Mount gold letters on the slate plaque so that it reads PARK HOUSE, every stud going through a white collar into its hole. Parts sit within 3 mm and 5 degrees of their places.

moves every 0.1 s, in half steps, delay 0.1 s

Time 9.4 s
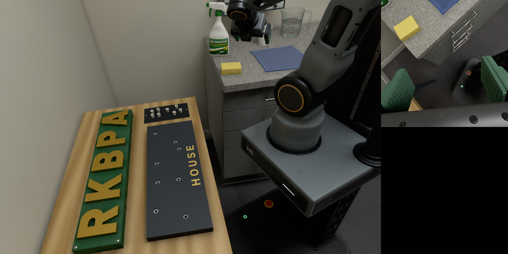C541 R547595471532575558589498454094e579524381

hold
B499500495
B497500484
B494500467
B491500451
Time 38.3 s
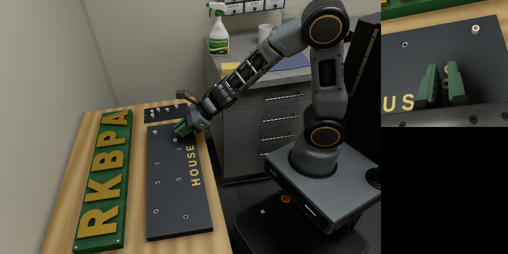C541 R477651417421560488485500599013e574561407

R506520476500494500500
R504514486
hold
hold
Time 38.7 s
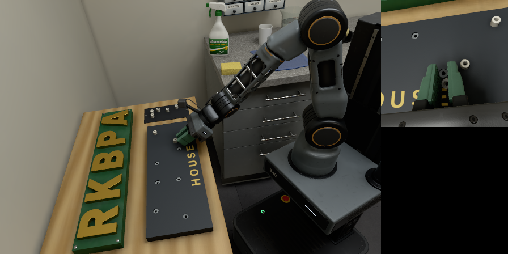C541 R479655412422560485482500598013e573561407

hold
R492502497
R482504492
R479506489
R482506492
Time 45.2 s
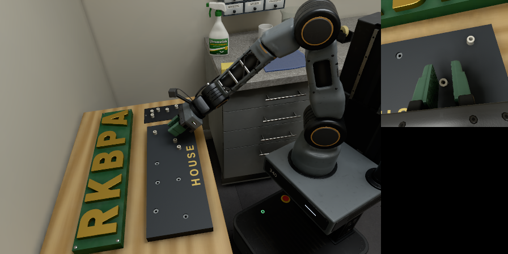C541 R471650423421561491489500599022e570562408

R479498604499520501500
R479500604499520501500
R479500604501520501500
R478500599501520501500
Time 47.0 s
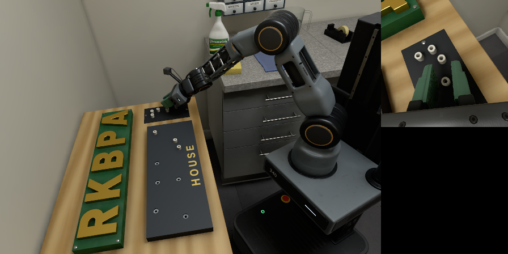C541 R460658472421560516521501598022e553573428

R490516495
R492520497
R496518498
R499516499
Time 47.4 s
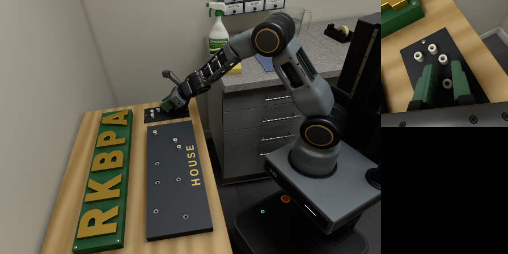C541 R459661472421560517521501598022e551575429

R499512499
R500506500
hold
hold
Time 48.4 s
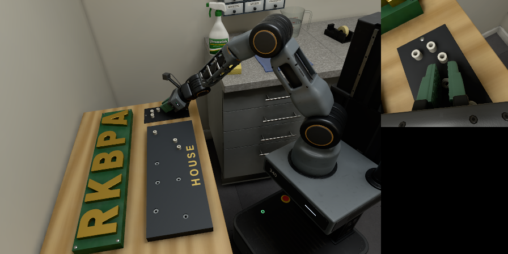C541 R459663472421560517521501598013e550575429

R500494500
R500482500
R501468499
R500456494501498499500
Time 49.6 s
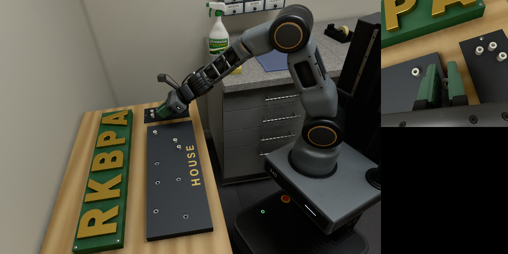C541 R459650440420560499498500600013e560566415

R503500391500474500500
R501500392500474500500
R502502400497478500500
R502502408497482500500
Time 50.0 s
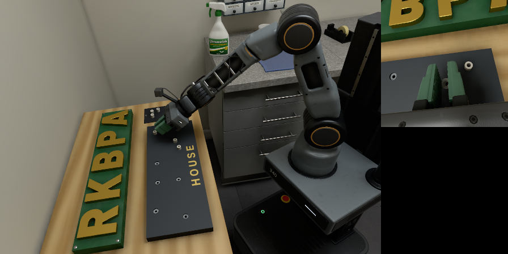C541 R459650420421560486482500598013e561565411

R502504418500484500500
R502508429500486500500
R501514443500490500500
R501520456500492500500
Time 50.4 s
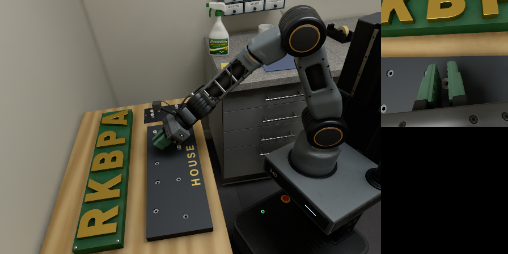C541 R460651403423560477472500596013e562564407

R501520467500494500500
R500516479
R501512489500498500500
hold
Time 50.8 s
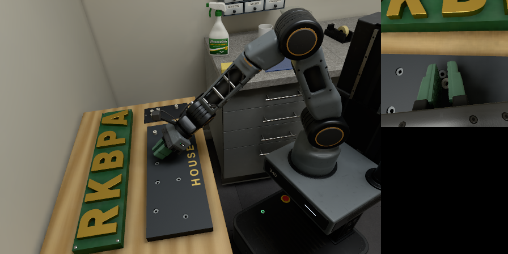C541 R460655397424560475469500595013e559565405

hold
hold
R492500494
R485502489
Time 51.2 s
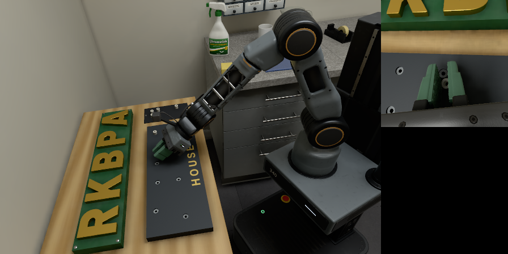C541 R460655396424560475468500595013e558566405

R482506486
R485508489
R491510492
R493510495
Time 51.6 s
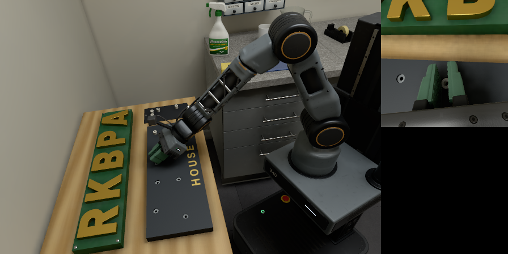C541 R457657394424560475468500595013e555567404

R497508497
R500508500
hold
hold
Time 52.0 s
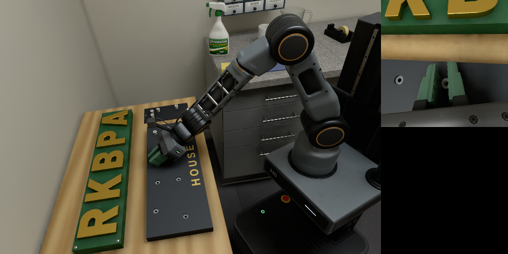C541 R456658393424559475468500595013e554568404

R500502500499500499510
R500502500500500500509
hold
hold
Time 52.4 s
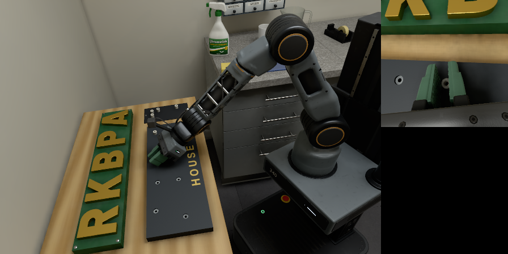C541 R456659393424559475468500595022e554568404

R500498500
R500488500
R500478503
R499468514500502500500
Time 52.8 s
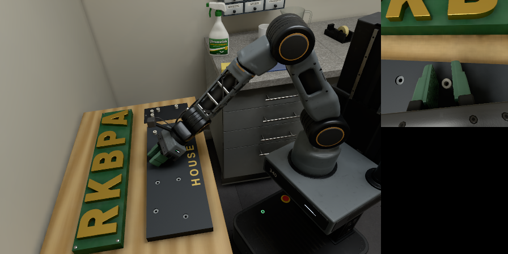C541 R456657393424559474468500595022e554568404

R498464528500504500500
R497470551500508500500
R494482572499512499500
R492492590499514499500
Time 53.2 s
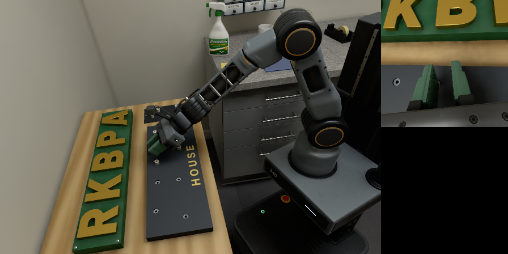C541 R456651401423559478472500596022e558566405

R492498600500518500500
R493500607500520500500
R492500609500522500500
R492500611501522499500
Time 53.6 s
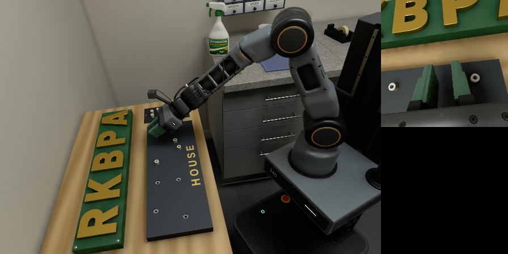C541 R454650426421560489487501599022e557567413

R493500610501524499500
R495500609500524500500
R493498607501522501500
R492500603501520501500
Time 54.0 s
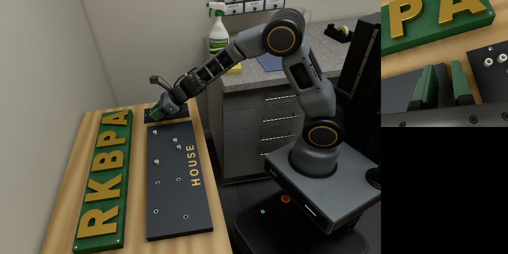C541 R452650446420560501502501600022e555569418

R493504594500518500500
R495510582500514500500
R496514571500512500500
R497522554500510500500
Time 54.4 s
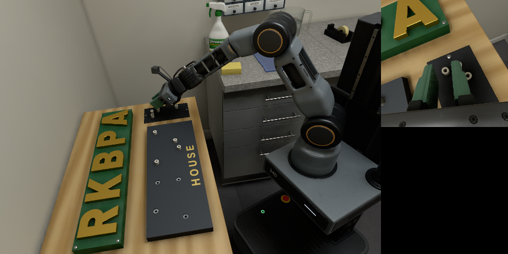C541 R451652466421560510513501599022e552573425

R498526540500508500500
R498524525
R499520514501502499500
R500510506
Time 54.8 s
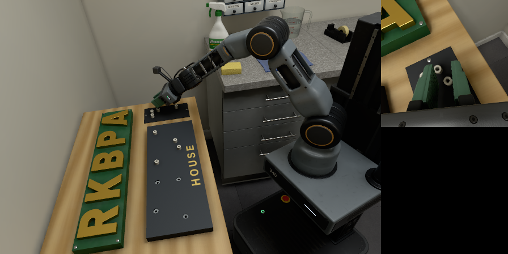C541 R450657473421560514518501598022e548577429

R499504501500502500500
R500500500
hold
hold
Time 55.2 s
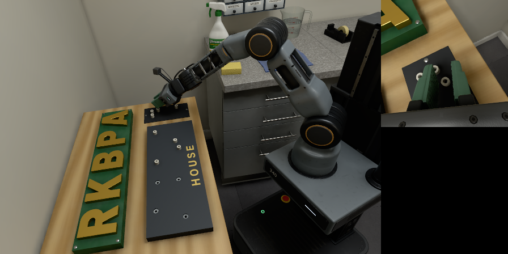C541 R450658474422560515519501598022e548578430

R495506497
R492514494
R493520495
R496518498
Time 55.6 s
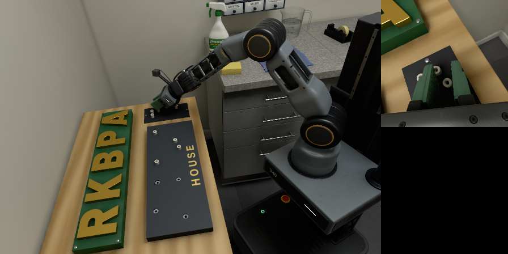C541 R449660473421560515519501598022e547578430

R497516500
R500512500
R500506500
hold
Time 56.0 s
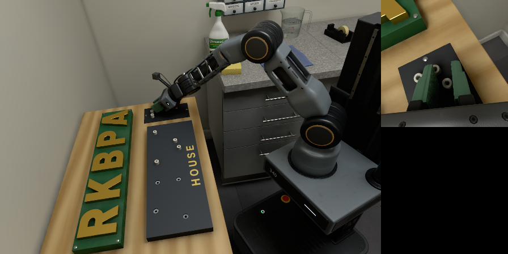C541 R449663473421560515519501598022e545580431

hold
R500500500500500500478
hold
hold
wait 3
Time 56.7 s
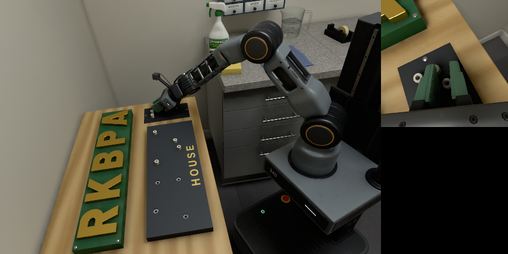C541 R449663473421560515519501598013e545580431

R501498499
R501488499
R500476500
R500462497500498500500
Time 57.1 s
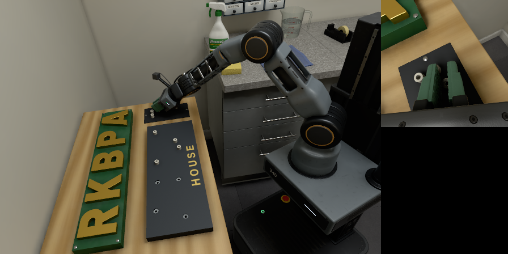C541 R449662473421560515519501598012e545580431

R504454489500496500500
R511456467500492500500
R516464443500488500500
R523476421500486500500
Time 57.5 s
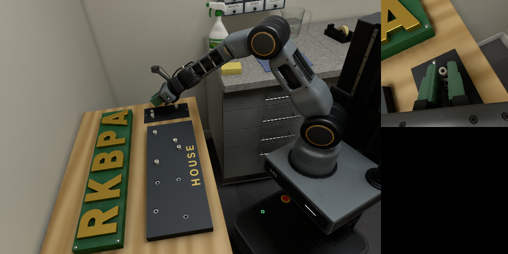C541 R450653470421560512516501599012e549575427

R529488405500482500500
R530498398500480500500
R530502398500478500500
R531502396500478500500
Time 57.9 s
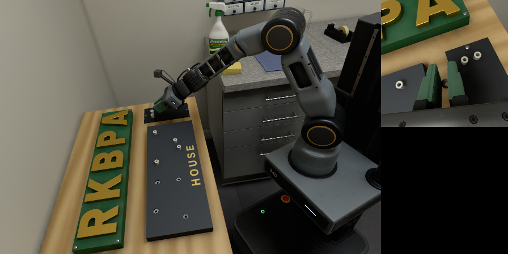C541 R456650448420560501502500600012e558567418

R532500394500476500500
R532500394499476499500
R532500394499476499500
R532502394500476500500
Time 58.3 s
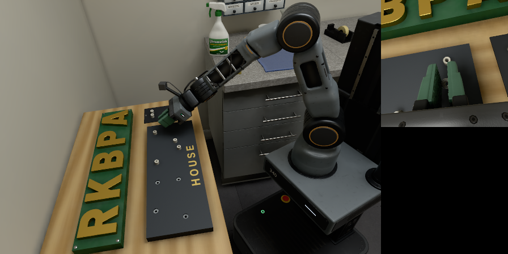C541 R464650426421560488485500599012e565564411

R532502394500476500500
R532500397500476500500
R530500401499478499500
R530502407499480499500
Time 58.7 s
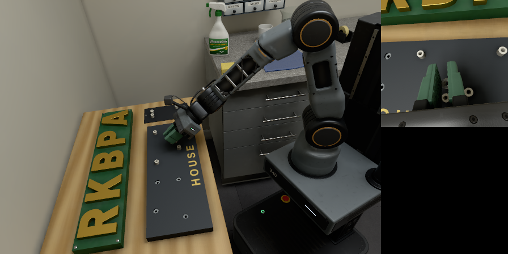C541 R471650404424560475469500595012e570561406

R527504415499484501500
R523508426499488501500
R518510439500490500500
R514516453500490500500
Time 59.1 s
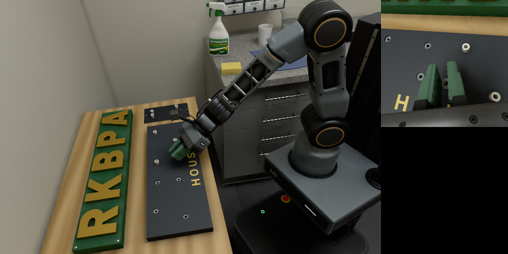C541 R476651389427560468460500592012e573561403

R512518463500492500500
R509520474
R505516485499498499500
R502508493
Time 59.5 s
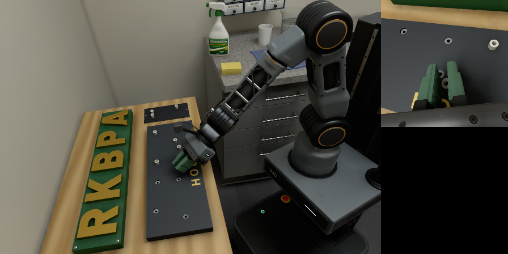C541 R478654380428560464455500589012e571561402

hold
R500500500
hold
hold
R493502493
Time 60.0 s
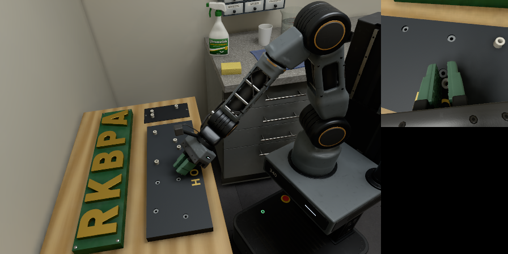C541 R479655379429560463455501589012e570561401

R488504487
R484506485
R485506486
R491508490
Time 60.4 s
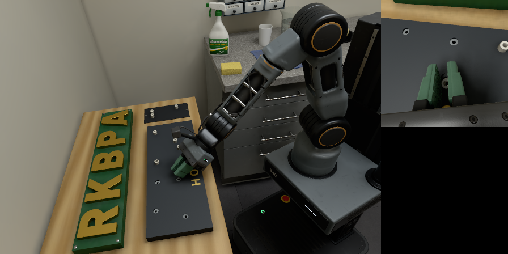C541 R477656377429560463455501589012e568562401

R495510494
R499510499
R497508500
R500504500
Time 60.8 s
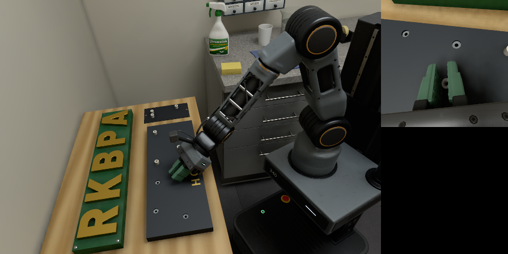C541 R475658376429560463455501589012e565563400

hold
hold
R500504500500500500510
hold
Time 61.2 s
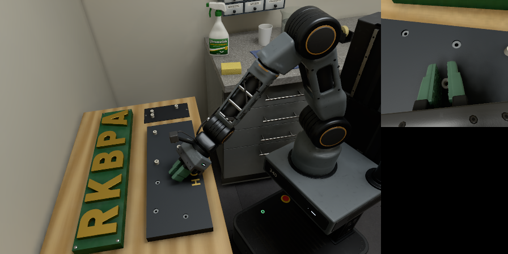C541 R475658376429560463455501589012e565563400

hold
hold
R500494500
R500484500
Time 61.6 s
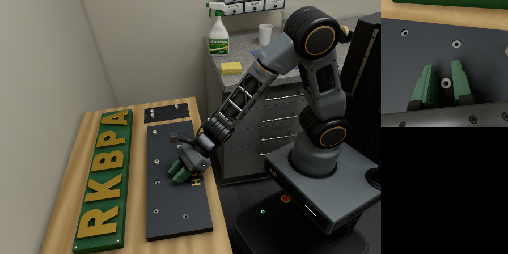C541 R475659376429560463455501589022e565563400

R499472508
R499464520500504500500
R498466537500508500500
R496476556500510500500
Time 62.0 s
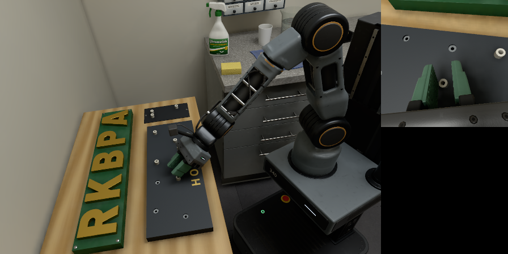C541 R475652378428560465456501590022e569562401

R495486579500514500500
R494494596500518500500
R493498604500520500500
R493500607500522500500
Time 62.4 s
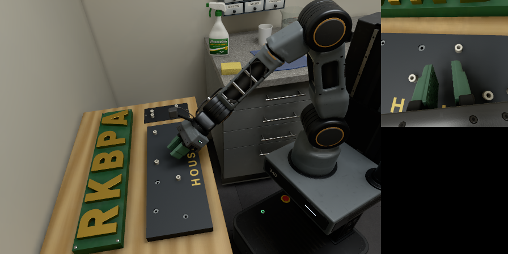C541 R474650399424560474468501595022e572561405

R495500609500524500500
R495500609503526500500
R495500609503526500500
R495500609500528500500
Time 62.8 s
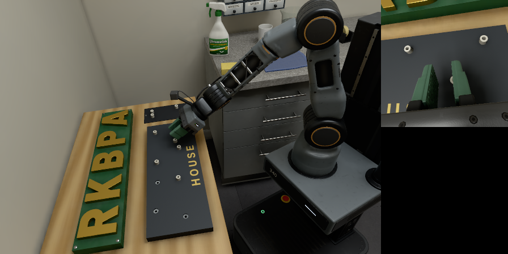C541 R473650419421560486483501599022e571561408

R495500609500528500500
R495500609500526500500
R495500609500526500500
R495498609500526500500
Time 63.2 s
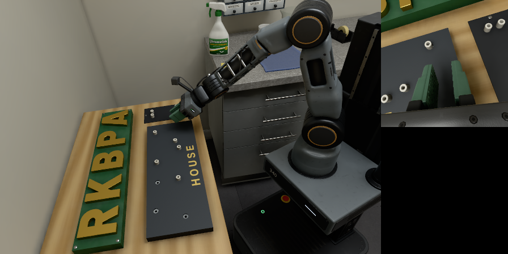C541 R471650445420560503505501600022e567563415

R495500603503524500500
R497502599503520500500
R497506588500518500500
R497512575500514500500
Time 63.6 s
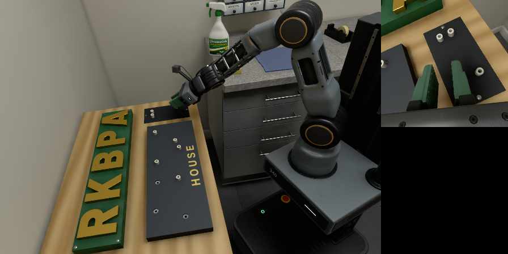C541 R470651466421560515520501598022e563566421

R496520559500512500500
R499526544500510500500
R500526530
R499522520500504500500
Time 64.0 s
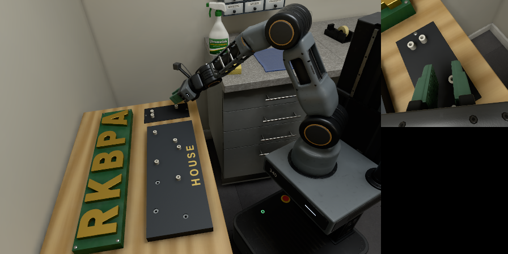C541 R470656476423560520526501597022e559570427

R499514511
hold
hold
hold
hold
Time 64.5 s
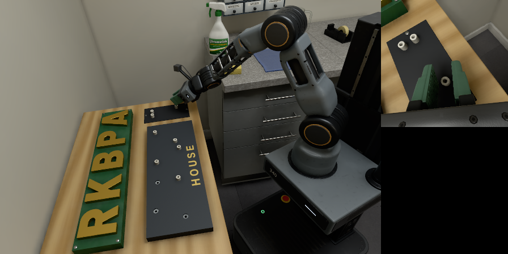C541 R470658477423560521527501596022e558570428

hold
R499500499
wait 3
R496506498
R489514496
R489520496
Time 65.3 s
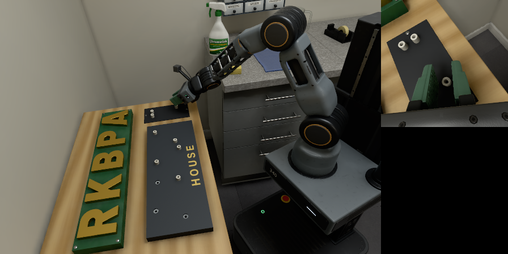C541 R469658477423560521527501596022e558571428

R496520498
R500516500
R500512500
hold
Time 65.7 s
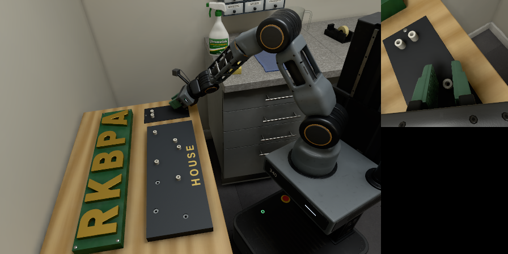C541 R468662477423560521527501596022e555572429

hold
hold
R500500500500500500478
hold
hold
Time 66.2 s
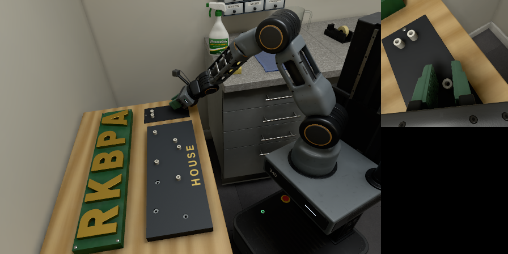C541 R468663477423560521527501596021e555573430

hold
hold
hold
R500494500
R500484500
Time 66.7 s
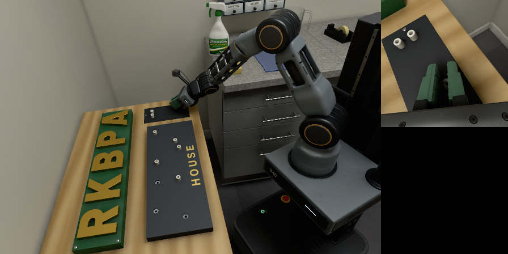C541 R468663477423560521527501596012e555573430

R500470497
R500456494500498500500
R499452477501494501500
R496458453500490500500
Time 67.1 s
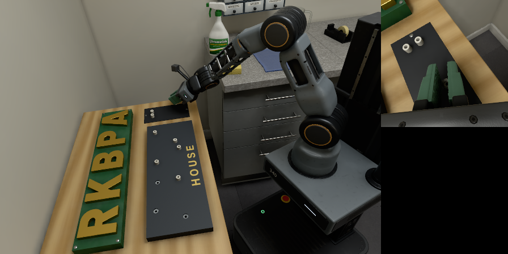C541 R468654475422560520525501597012e559569426

R493470426500486500500
R492484406500482500500
R492494395500478500500
R491500390500476500500
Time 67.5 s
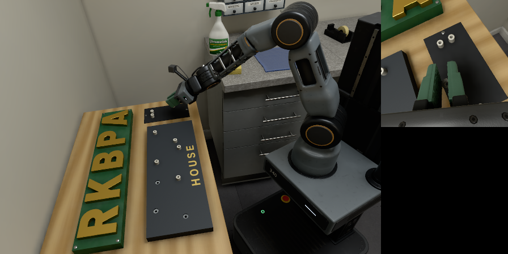C541 R467650459421560512515501599012e562566420

R493500392500474500500
R493502389500472500500
R494500388500472500500
R493500389499472499500
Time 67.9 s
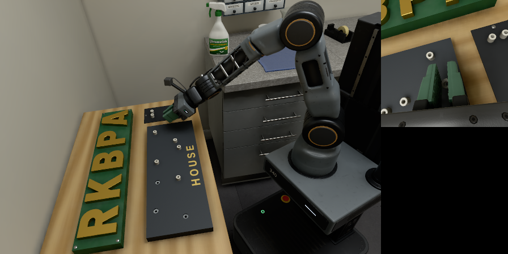C541 R465650436420560497497500600012e565564414

R493500389499472499500
R493500389499474501500
R494500391499474501500
R494500393500474500500
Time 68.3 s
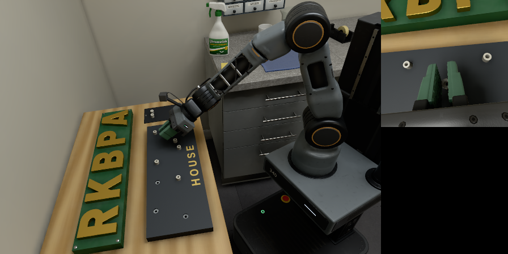C541 R464650412422560482477500597012e565563409

R494502399500476500500
R495502406500480500500
R495504419500484500500
R496508429500488500500
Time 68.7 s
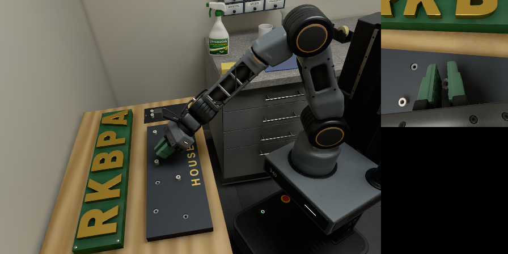C541 R463650391426560469462500592012e564564404

R497514442500490500500
R497516454497492500500
R498518467497494500500
R498518480500496500500
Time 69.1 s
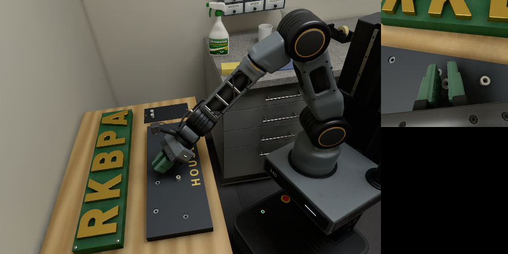C541 R462654379428560464455501590012e560565401

R499512487
R500506494500498500500
hold
hold
